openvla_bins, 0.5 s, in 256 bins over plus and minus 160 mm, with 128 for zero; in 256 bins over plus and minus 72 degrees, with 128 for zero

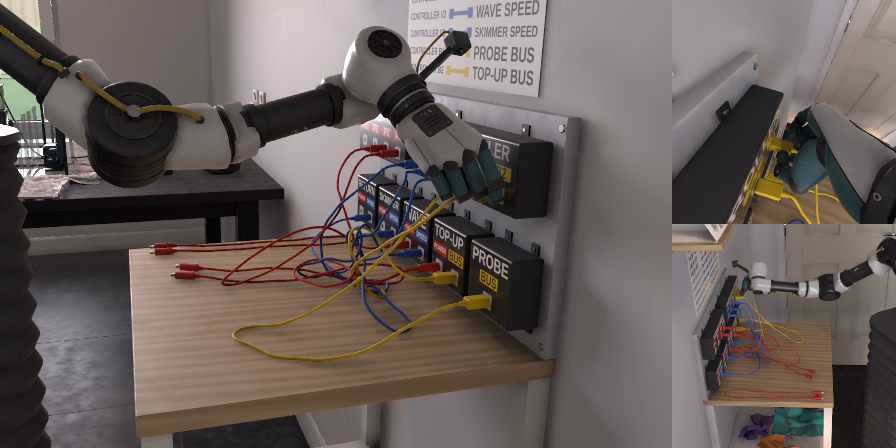R 181 -24 817, 46 82 33, 28 22 -93, 4, tips 16 33 107, 18 59 109, 6 45 62, -10 44 56, -22 42 51. Base. Camera 373, 1 -97 -26

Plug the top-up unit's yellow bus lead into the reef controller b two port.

128 128 128 128 128 128 31 124 102 143 123 153 144 128 128 129 128 128 129 128 128 128 128 128 128
